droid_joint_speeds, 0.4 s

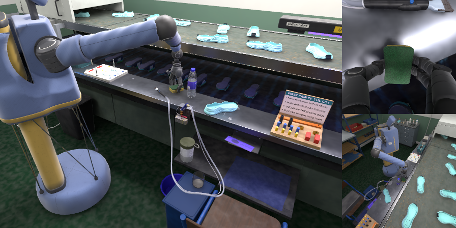R joints 108 30 -124 92 -65 14 67, 840 -208 773, 0 0 -100, 12 99 0, 52, tips 0 -38 176, 15 36 178, -15 37 178. Torso joints 563. Base. Camera -62 -1480 1562, 47 69 -55, 83 -55 1

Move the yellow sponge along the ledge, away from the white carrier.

[0.00, 0.00, 0.00, 0.00, 0.00, 0.00, 0.00, 0.49, 0.000, -0.042, 0.002, 0.000, 0.040, 0.002, 0.000, 0.039, 0.001, 0.000, 0.000, 0.000, 0.000]
